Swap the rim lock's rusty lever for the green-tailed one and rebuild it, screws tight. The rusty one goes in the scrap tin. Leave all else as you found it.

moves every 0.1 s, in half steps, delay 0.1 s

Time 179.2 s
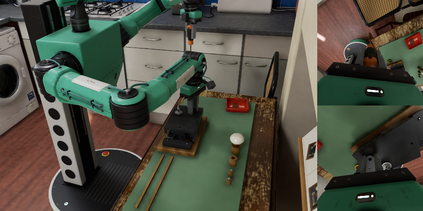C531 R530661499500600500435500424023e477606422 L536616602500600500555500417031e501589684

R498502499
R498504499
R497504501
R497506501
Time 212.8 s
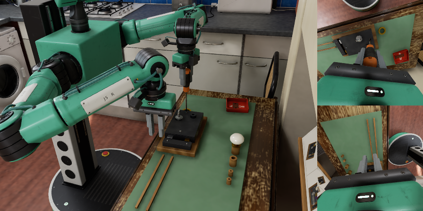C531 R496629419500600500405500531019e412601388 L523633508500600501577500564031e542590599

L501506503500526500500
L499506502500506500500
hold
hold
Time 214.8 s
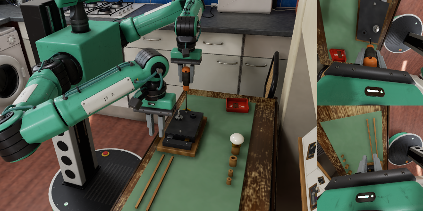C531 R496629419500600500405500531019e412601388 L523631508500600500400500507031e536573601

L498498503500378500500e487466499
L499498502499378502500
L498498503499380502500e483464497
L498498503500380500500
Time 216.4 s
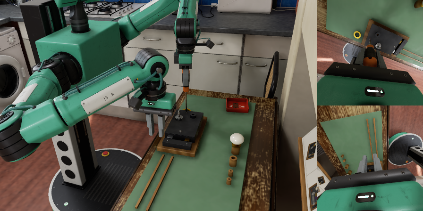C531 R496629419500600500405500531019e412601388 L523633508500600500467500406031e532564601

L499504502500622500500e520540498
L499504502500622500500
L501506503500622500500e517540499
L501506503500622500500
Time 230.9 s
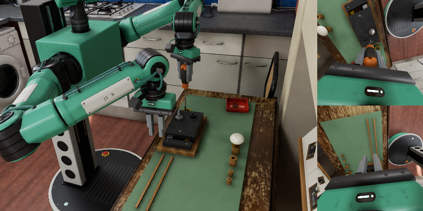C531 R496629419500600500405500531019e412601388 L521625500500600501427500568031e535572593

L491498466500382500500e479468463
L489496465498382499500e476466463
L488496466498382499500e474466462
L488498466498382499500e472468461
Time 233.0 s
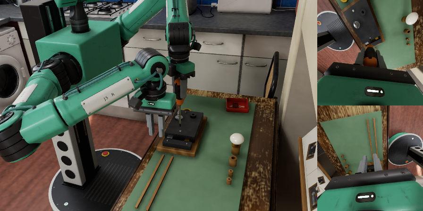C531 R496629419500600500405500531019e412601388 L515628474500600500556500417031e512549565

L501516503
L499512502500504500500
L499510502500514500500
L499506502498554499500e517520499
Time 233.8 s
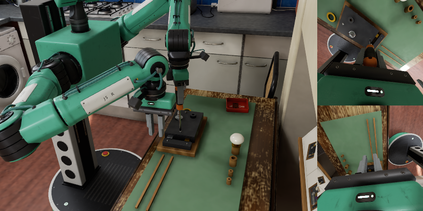C531 R496629419500600500405500531019e412601388 L515633474500600500499500400031e519556565

L500502500498620499500e525540502
L500502500498620499500
L502502501498622499500e523540501
L501502503497622501500
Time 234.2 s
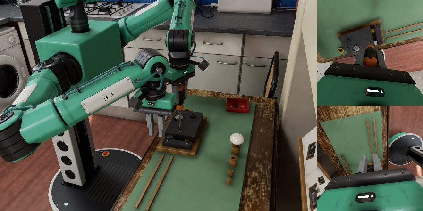C531 R496629419500600500405500531019e412601388 L515632474500600501422500438031e524564566

L501502503498620499500e519538500
L499502502498620499500e514534497
L500502500498620499500
L499504502498622499500e513532499
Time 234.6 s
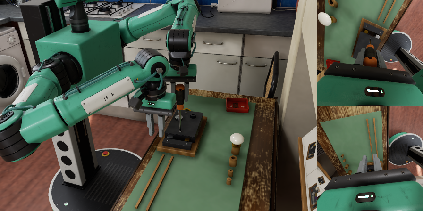C531 R496629419500600500405500531019e412601388 L515632474500600501405499533031e529573566

L499504502497620501500
L499504502498622499500e512532500
L499504502498622499500
L499504502498622499500e510530499
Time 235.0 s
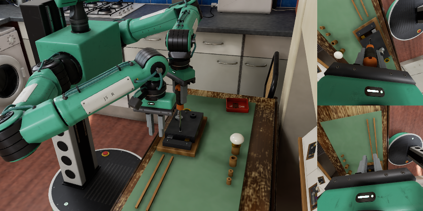C531 R496629419500600500405500531019e412601388 L515632474500600501466499594031e531579566

L501504503497620501500
L501504503497620501500e508526498
L501504503498622499500
L499504502498622499500e505524496
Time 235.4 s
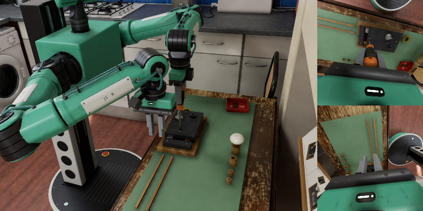C531 R496629419500600500405500531019e412601388 L515632474500600500541500591031e532583566

L499504502498614499500
L501504503498572499500
L501504503498526499500
hold
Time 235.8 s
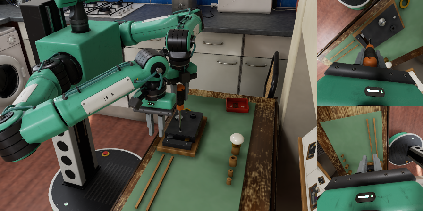C531 R496629419500600500405500531019e412601388 L515632474500600500593500537031e533587565

L500504500500500500500
hold
hold
L500496504
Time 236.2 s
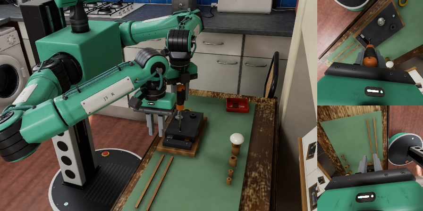C531 R496629419500600500405500531019e412601388 L515632474500600501593500536031e533587565

L498488506498492499500
L498486506498450499500e498484503
L498490503500404500500e494476501
L497496501499382502500e493476500
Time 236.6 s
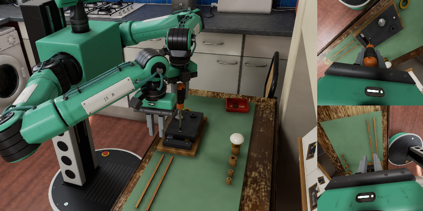C531 R496629419500600500405500531019e412601388 L515631474500600500587500549031e533585566

L499498502500380500500
L499498502500380500500e493480500
L499498502500378500500
L498496503499380502500e493478500
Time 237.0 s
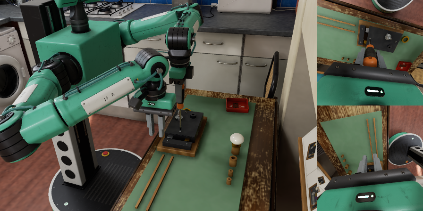C531 R496629419500600500405500531019e412601388 L515631474500600500507500600031e531579566

L500496504499378502500
L501498503499378502500e489474498
L499498502502378501500
L497496501502378501500e486472496
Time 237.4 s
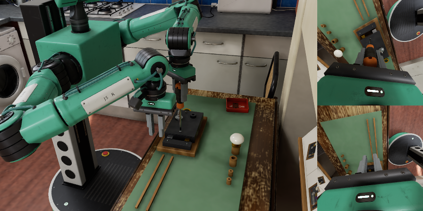C531 R496629419500600500405500531019e412601388 L515631474500600500426500567031e529573567

L498496503499380502500
L500498504499380502500e486470500
L500498504500378500500
L499496502500378500500e480468494
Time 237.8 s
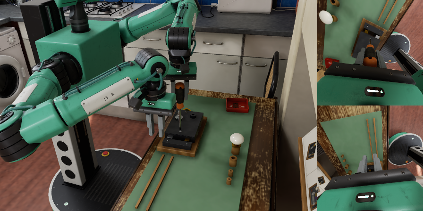C531 R496629419500600500405500531019e412601388 L515631474500600500400499496031e527568567

L497498501499380502500
L498498503499378502500e478466493
L498498503499378502500
L498496503500378500500e472464492
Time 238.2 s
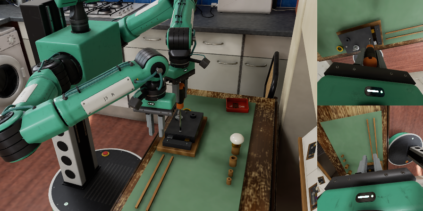C531 R496629419500600500405500531019e412601388 L515631474500600500441500419031e522561567

L498498503500378500500e467464489
L499496502499378502500
L499498502499388502500e470468488
L501504503500432500500
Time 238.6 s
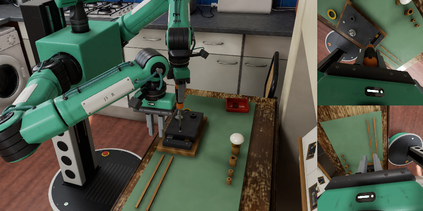C531 R496629419500600500405500531019e412601388 L515631474500600500527500404031e516553565

L498508503500488500500
L498510503500550500500
L501506503500596500500e531538503
L501504503498616499500
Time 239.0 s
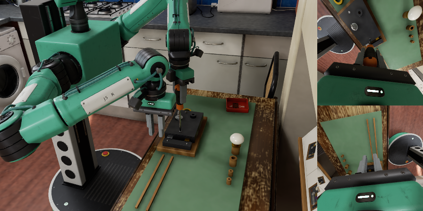C531 R496629419500600500405500531019e412600388 L515633474500600500540500408031e515552565

L499504502498622499500e533546504
L499504502498622499500
L500504500498620499500e528544501
L502504501498622499500
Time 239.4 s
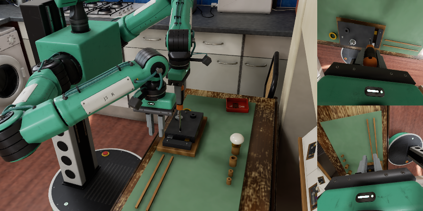C531 R496629419500600500405500531019e412601388 L515633474500600500446500416031e523562566

L501504503498622499500e523540501
L499504502498622499500
L499504502498622499500e518538497
L500504500498622499500
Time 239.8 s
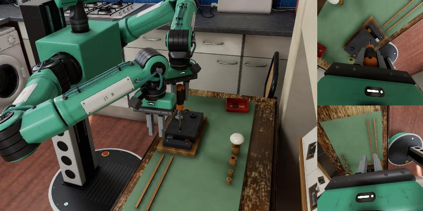C531 R496629419500600500405500531019e412601388 L515633474500600500401500489031e527569567

L499504502498620499500e515536498
L499504502498620499500
L499506502498622499500e513532499
L499506502500622500500
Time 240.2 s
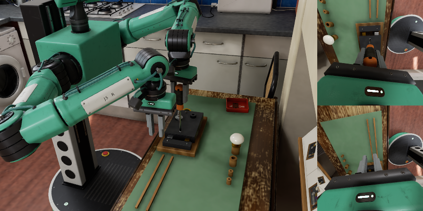C531 R496629419500600500405500531019e412601388 L515633474500600500428500570031e530576566

L499506502500622500500e511532498
L499506502499622502500
L500506504499622502500e510530499
L500506504497622501500
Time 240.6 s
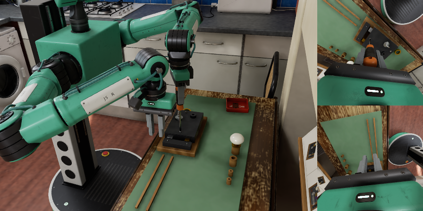C531 R496629419500600500405500531019e412600388 L515633474500600500498500600031e531580566

L498506503498622499500e507528497
L499506502500622500500
L499506502500614500500e505524496
L500506504500574500500
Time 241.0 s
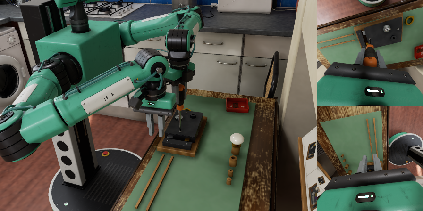C531 R496629419500600500405500531019e412601388 L515633474500600500583500556031e533586565

hold
hold
L499506502
L499504502
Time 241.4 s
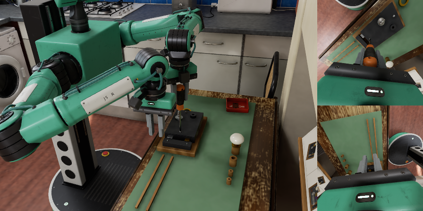C531 R496629419500600500405500531019e412601388 L515633474500600499593500537031e533586566

L498496503
L498488503500492500500
L498486503500452500500
L498492503499406502500e496482500
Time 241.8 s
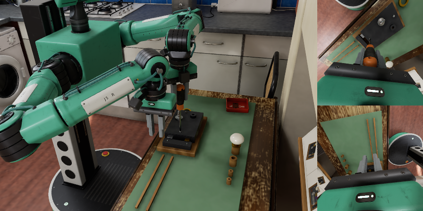C531 R496629419500600500405500531019e412601388 L515632474500600500592500539031e533586566

L499496502499382502500e494478501
L501498503500380500500
L499498502500380500500e492480497
L499498502500380500500
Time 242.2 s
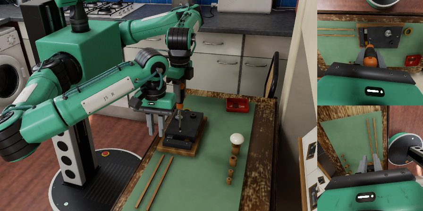C531 R496629419500600500405500531019e412601388 L515631474500600500528500596031e531580566

L498496503499378502500e491476499
L498496503501378503500
L499496502501378503500e489474498
L499498502500380500500
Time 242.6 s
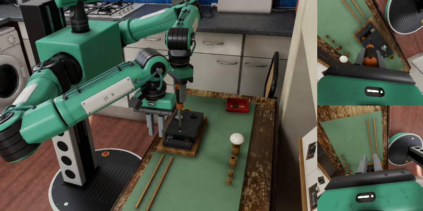C531 R496629419500600500405500531019e412601388 L515631474499600500443500582031e529575567

L501498503500378500500e487470499
L498498503499378502500
L499496502499378502500e483470497
L499498502502380501500
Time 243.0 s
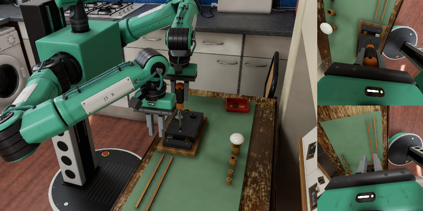C531 R496629419500600500405500531019e412601388 L515631474500600500402500518031e527570567

L499496502502380501500e480468494
L498498503499378502500
L498496503499378502500e478466498
L498498503500380500500
